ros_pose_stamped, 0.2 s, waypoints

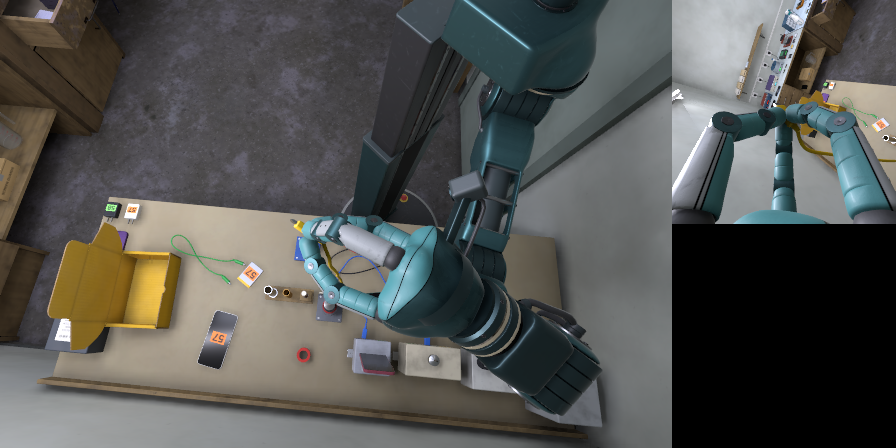R 78 -483 747, -91 -29 -30, 29 9 -95, 3, tips 0 -7 149, 9 5 151, -10 6 151. Base. Camera 156 -532 1072, -21 21 -95, 67 74 1
pose: {position: {x: 0.0779, y: -0.4826, z: 0.7468}, orientation: {x: -0.476, y: -0.652, z: 0.478, w: 0.346}}
gripper: {position: 0.0030}
thumb: {thumb_x: 0.0000, thumb_y: -0.0068, thumb_z: 0.1494}
index: {index_x: 0.0094, index_y: 0.0055, index_z: 0.1514}
middle: {middle_x: -0.0101, middle_y: 0.0058, middle_z: 0.1512}
base: {forward: 0.0000, left: 0.0000, turn_left: 0.000}

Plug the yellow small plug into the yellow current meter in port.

pose: {position: {x: 0.0781, y: -0.4827, z: 0.7468}, orientation: {x: -0.476, y: -0.652, z: 0.478, w: 0.346}}
gripper: {position: 0.0000}
thumb: {thumb_x: 0.0000, thumb_y: -0.0054, thumb_z: 0.1482}
index: {index_x: -0.0041, index_y: 0.0029, index_z: 0.1448}
middle: {middle_x: 0.0034, middle_y: 0.0038, middle_z: 0.1450}
